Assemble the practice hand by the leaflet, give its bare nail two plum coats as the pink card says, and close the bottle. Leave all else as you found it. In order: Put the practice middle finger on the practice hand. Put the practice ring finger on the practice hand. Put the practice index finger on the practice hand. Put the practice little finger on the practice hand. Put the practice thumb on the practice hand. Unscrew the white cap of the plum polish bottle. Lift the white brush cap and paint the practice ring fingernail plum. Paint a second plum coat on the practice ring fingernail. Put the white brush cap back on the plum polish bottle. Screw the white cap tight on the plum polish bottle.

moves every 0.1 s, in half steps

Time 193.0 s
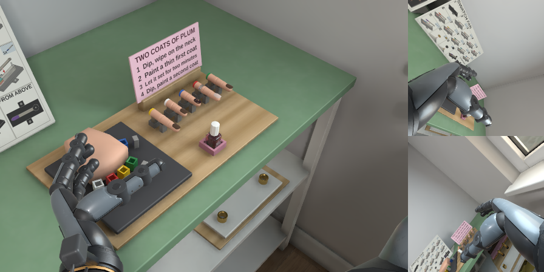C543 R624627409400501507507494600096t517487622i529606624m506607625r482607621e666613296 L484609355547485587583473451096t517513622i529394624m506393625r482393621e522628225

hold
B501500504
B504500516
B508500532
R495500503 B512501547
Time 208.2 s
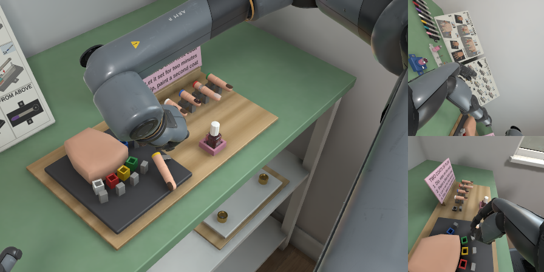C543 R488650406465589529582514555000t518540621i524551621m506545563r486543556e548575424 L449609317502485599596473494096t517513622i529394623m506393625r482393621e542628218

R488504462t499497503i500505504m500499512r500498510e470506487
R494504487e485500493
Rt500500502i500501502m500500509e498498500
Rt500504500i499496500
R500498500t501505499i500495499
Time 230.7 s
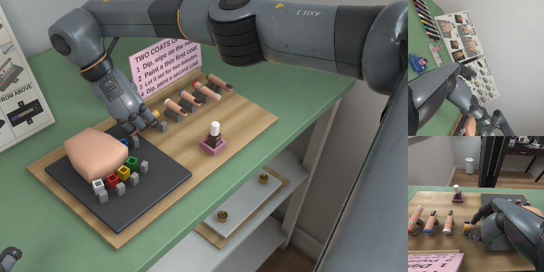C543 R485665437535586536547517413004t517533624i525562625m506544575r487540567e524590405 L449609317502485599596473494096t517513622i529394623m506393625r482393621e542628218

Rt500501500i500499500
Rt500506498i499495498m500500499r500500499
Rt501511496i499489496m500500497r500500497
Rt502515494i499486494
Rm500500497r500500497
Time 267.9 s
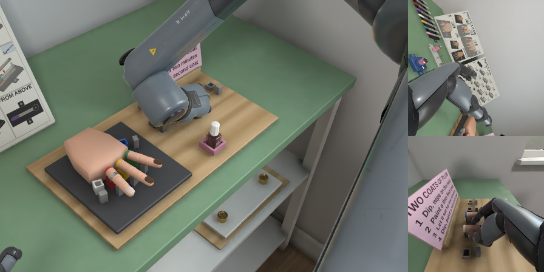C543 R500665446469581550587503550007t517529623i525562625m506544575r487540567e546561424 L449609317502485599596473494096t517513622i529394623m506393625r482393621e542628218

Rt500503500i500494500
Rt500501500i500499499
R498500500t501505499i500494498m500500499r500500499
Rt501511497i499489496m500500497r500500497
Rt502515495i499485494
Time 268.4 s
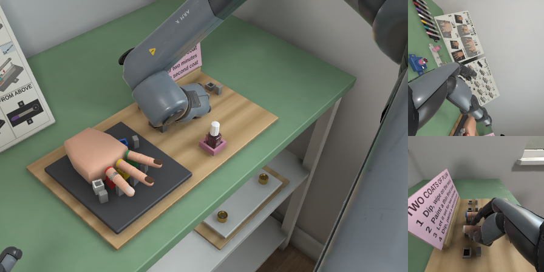C543 R500665446469581550587503550004t516531623i524558625m506544574r487540566e546561424 L449609317502485599596473494096t517513622i529394623m506393625r482393621e542628218

Rm500500497r500500497
Rt503515495i499485494m500500497r500500497
Rt503515496i499486495m500500497r500500497
Rm500500497r500500497
hold
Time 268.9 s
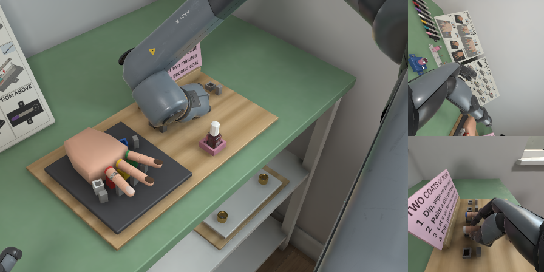C543 R500665446469581550587503550002t515531623i524557625m506544569r487540561e546561424 L449609317502485599596473494096t517513622i529394623m506393625r482393621e542628218

Ri499486494m500500497r500501497
hold
R502494500m500500497r500501498
R502482500
R500468498
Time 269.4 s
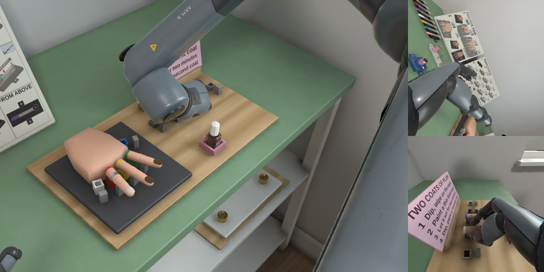C543 R500663446469581550587503550002t515531623i524557625m506544565r487542557e547560424 L449609317502485599596473494096t517513622i529394623m506393625r482393621e542628218

R501456496t505515495m500501499r500501499
R496450485500502500500
R487452465500506498500
R475464441500510500500
R462482421500514500500e447504479
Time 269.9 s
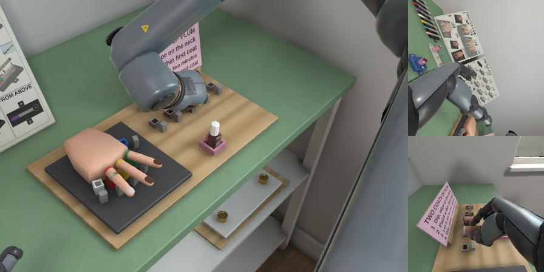C543 R497651436471581551589503545003t516531623i524557625m506545564r486543556e547554423 L449609317502485599596473494096t517513622i529394623m506393625r482393621e542628218

R456496410500516500500e430516470
R455500407500516500500
R455500407500516500500
R457500406500516500500
R457500406500516500500
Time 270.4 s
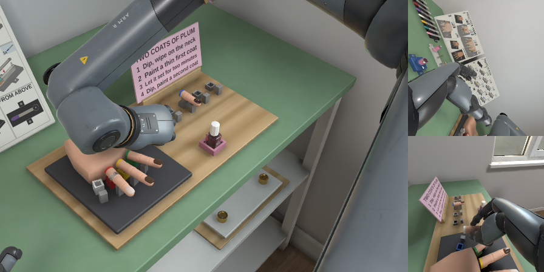C543 R486650413479581555595503532003t516531623i524557625m506545564r486543556e528561414 L449609317502485599596473494096t517513622i529394623m506393625r482393621e542628218

R457500408500516500500
R459502414500514500500e441512440
R463502427500512500500e449498441
R468502446500508502500e460498449
R476504464498506502500e472500461
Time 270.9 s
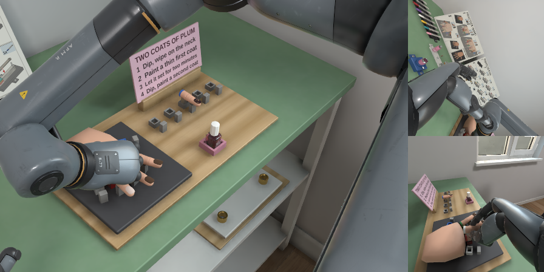C543 R475651390487581557598503519003t516531623i524557625m506545564r486543556e513564398 L449609317502485599596473494096t517513622i529394623m506393625r482393621e542628218

R478508476498504500500
R474512484500502500500
R474516486500502500500
R478516488500502502500
R485510493
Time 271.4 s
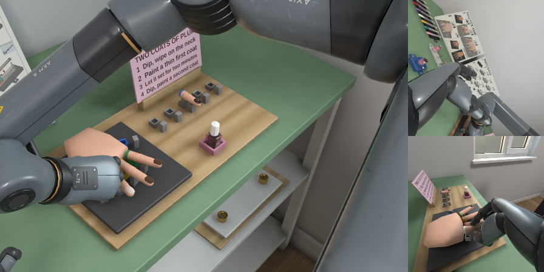C543 R469655386488581557599503516003t516531623i524557625m506545564r486543556e508569390 L449609317502485599596473494096t517513622i529394623m506393625r482393621e542628218

hold
hold
R500500500
hold
R500500500
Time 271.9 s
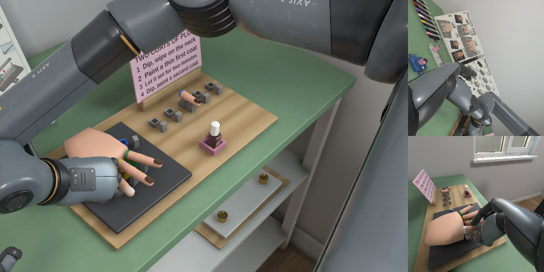C543 R468655386488581557599503516003t516531623i524557625m506545564r486543556e508569390 L449609317502485599596473494096t517513622i529394623m506393625r482393621e542628218

Rt506516495
hold
hold
R502500502498502502500
R505502505493504507500
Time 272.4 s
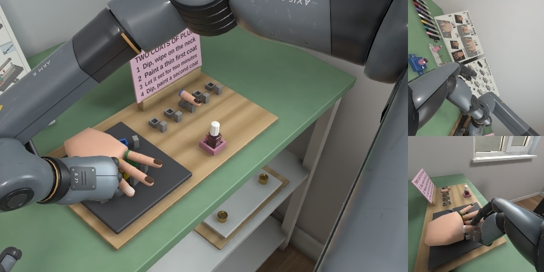C543 R468655386487582556599505515003t517531623i524557625m506545564r486543556e508569390 L449609317502485599596473494096t517513622i529394623m506393625r482393621e542628218

R509504508490506511500t503516495
R509504510490506511500
R509506508490504509500
R505506505493504507500
R502506502
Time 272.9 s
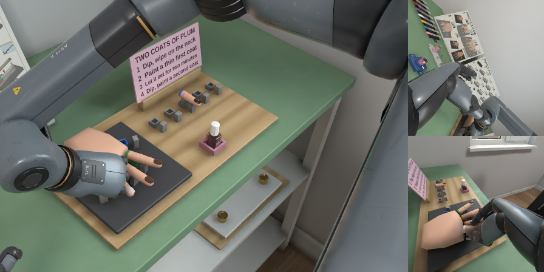C543 R470656388483585550598514510003t517531623i524557625m506545564r486543556e512567397 L449609317502485599596473494096t517513622i529394623m506393625r482393621e542628218

R500506500
R500506500
R500506500
R500508500
R500510502
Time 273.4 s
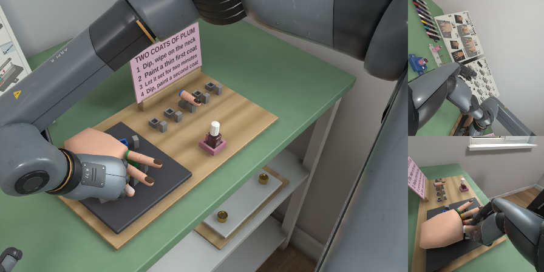C543 R470658388483585550599514510003t517531623i524557625m506545564r486543556e512568397 L449609317502485599596473494096t517513622i529394623m506393625r482393621e542628218

R499512504
R500510502
R500508500
R500508500
R500508500
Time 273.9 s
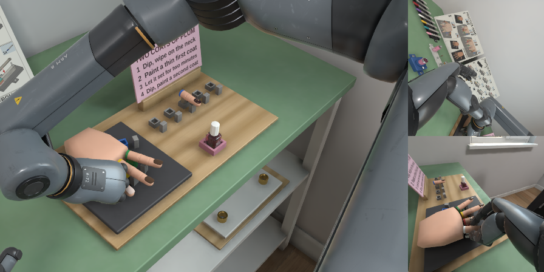C543 R470661388483585550599514510003t516531623i524557625m506545564r486543556e512570396 L449609317502485599596473494096t517513622i529394623m506393625r482393621e542628218

R500506500
hold
hold
hold
Rt502508498i499493498
Rt500501500i500499500
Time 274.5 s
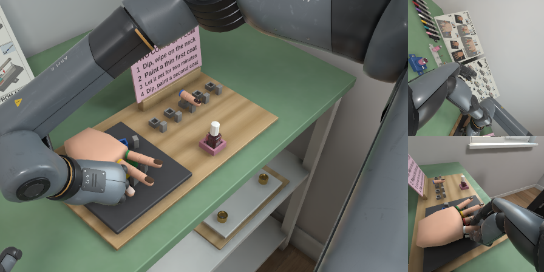C543 R470661388483585550599514510004t516531623i524558625m506545564r486543556e512571396 L449609317502485599596473494096t517513622i529394623m506393625r482393621e542628218

Rt500499500i500501500
Rt500498500i500501500
Rt500498500i500502500
Rt500498500i500503500
Rt501495500i501509500m500499504r500499504
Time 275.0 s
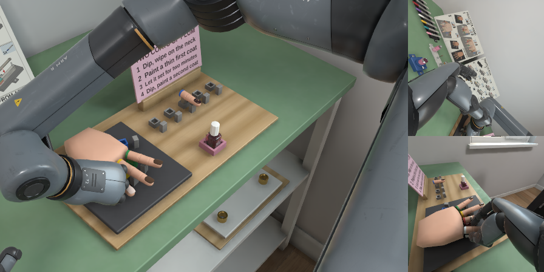C543 R470661388483585550599514510008t516528623i525559625m506545564r486543557e512571396 L449609317502485599596473494096t517513622i529394623m506393625r482393621e542628218

Rt501497500i501510500m500499507r500498506
Rt501499500i501511500m500499507r500498507
Ri501511501m500500506r500499505
R504502503i501511501m500500504r500500504
Ri501511502m500500503
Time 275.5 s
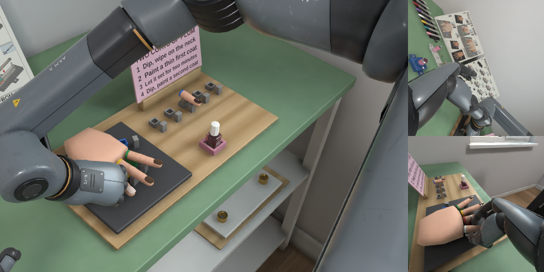C543 R469661388483585550598514510011t517526623i525563623m506544573r487540565e512571396 L449609317502485599596473494096t517513622i529394623m506393625r482393621e542628218

R506492503
R506478503i501512503r500500501
R507464507
R512456516502498502500
R523462534505494505500i500499500
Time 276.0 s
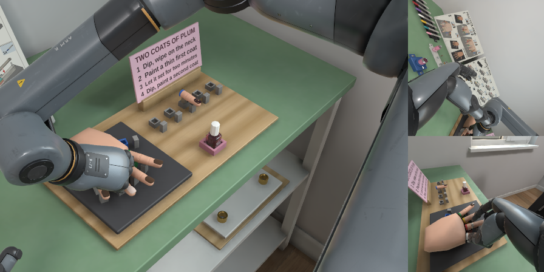C543 R472653390481584550598515512017t517526623i526575626m506543575r487540567e514565399 L449609317502485599596473494096t517513622i529394623m506393625r482393621e542628218

R539476557511490506500i499493499
R555486574513486506500i499492499
R561488583515484509500
R562492589513484508500
R560498591507484505500
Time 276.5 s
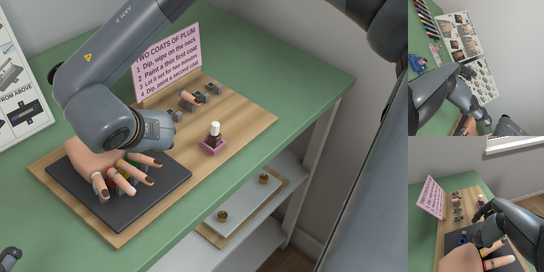C543 R486649413467576556594520528013t517526623i525567625m506543575r487540567e527554412 L449609317502485599596473494096t517513622i529394623m506393625r482393621e542628219

R558504591502484500500
R558510591498484498500
R556516592496484497500e572480532
R553520594493484495500e574484529
R550520589491484494500e579496527
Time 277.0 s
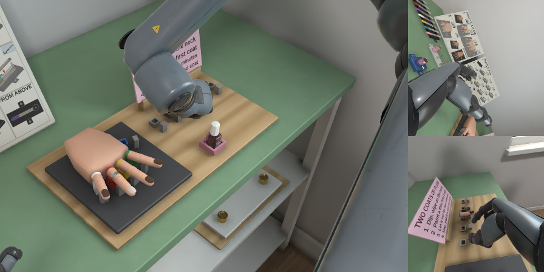C543 R501653438460579547589519542013t517526623i525567625m506543575r487540567e548549423 L449609317502485599596473494096t517513622i529394623m506393625r482393621e542628218

R549522585489484492500e583508526
R539520571491488492500
R526514551494492497500
R516508527496494497500
R505502509
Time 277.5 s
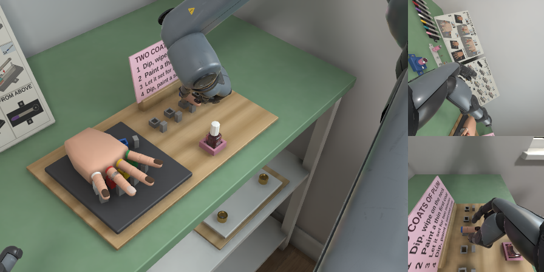C543 R509658452460583538585518549013t517526623i525567625m506543575r487540567e562550427 L449609317502485599596473494096t517513622i529394623m506393625r482393621e542628218

hold
R500500500
hold
hold
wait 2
R496506510500502502500
